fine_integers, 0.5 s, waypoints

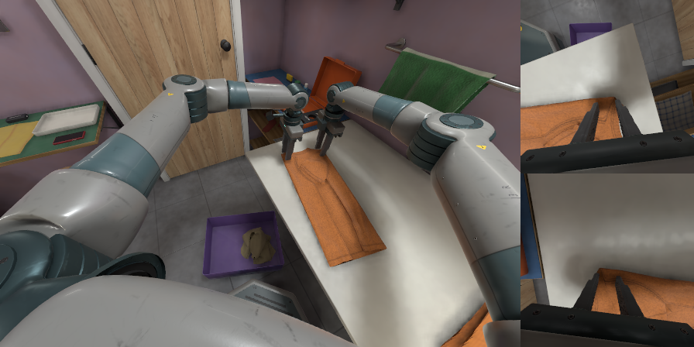R 777 -55 26, 0 0 -100, -85 -52 0, 39. L 703 87 27, 0 0 -100, 85 52 0, 39. Base. Head 18 50. Camera 130 24 570, 61 20 -77, 31 -95 0
77745,-5549,2608,-27378,15393,-11,3866,70340,8691,2745,-15307,-27407,-41,3870,0,0,0,3125,8738

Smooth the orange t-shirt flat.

77701,-5556,2223,-27496,15299,70,3866,70277,8813,2216,-15427,-27350,-69,3870,-1,1,3,3245,8728
